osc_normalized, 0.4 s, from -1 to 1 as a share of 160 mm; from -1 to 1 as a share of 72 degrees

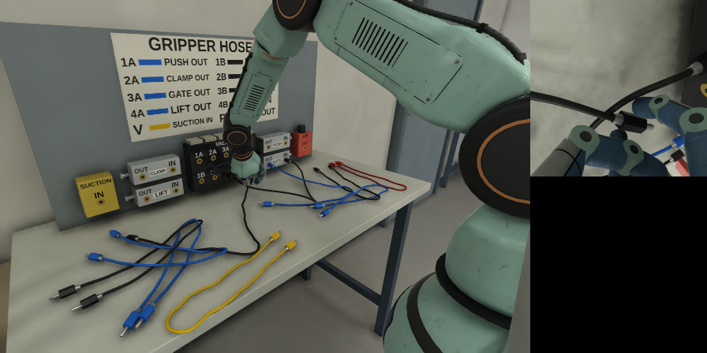R 630 -96 48, 35 -39 -85, 56 -64 53, 33, tips 0 28 102, 19 11 146, -20 11 147. Base. Camera -57 398 413, 72 -59 -37, -63 -77 -1

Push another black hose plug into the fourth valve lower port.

[0.000, 0.000, 0.000, 0.000, 0.000, 0.000, 0.91, 0.000, 0.000, 0.000, -0.097, -0.058, -0.048, 0.101, -0.059, -0.046, 0.000, 0.000, 0.000]
